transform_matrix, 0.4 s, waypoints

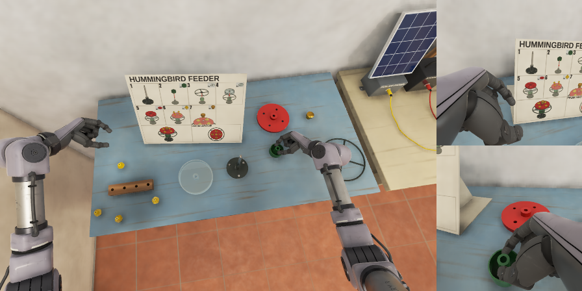R 481 -301 39, -3 60 -80, 99 -9 -10, 8, tips 15 30 124, 22 62 126, 5 43 74, -11 40 66, -27 37 60. L 537 312 226, -9 -62 -78, -99 0 11, 20, tips 15 -22 124, 23 -71 125, 5 -44 75, -11 -40 66, -27 -38 60. Base. Camera 215 -8 855, 36 -5 -93, -15 -99 0
right matrix: 0.138 0.990 -0.028 0.481 0.795 -0.094 0.599 -0.301 0.591 -0.104 -0.800 0.039; gripper: 0.008; thumb: 0.015 0.030 0.124; index: 0.022 0.062 0.126; middle: 0.005 0.043 0.074; ring: -0.011 0.040 0.066; little: -0.027 0.037 0.060
left matrix: 0.072 -0.994 -0.087 0.537 -0.782 -0.002 -0.623 0.312 0.619 0.114 -0.777 0.226; gripper: 0.020; thumb: 0.015 -0.022 0.124; index: 0.023 -0.071 0.125; middle: 0.005 -0.044 0.075; ring: -0.011 -0.040 0.066; little: -0.027 -0.038 0.060
base: 0.000 0.000 0.000

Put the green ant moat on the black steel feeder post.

right matrix: 0.138 0.990 -0.028 0.481 0.795 -0.094 0.599 -0.301 0.590 -0.104 -0.800 0.060; gripper: 0.000; thumb: 0.017 0.043 0.120; index: 0.021 0.048 0.121; middle: 0.005 0.043 0.070; ring: -0.011 0.040 0.062; little: -0.027 0.037 0.057
left matrix: 0.075 -0.994 -0.085 0.537 -0.785 -0.007 -0.619 0.312 0.615 0.113 -0.781 0.226; thumb: 0.015 -0.023 0.124; index: 0.023 -0.071 0.126; little: -0.027 -0.037 0.060
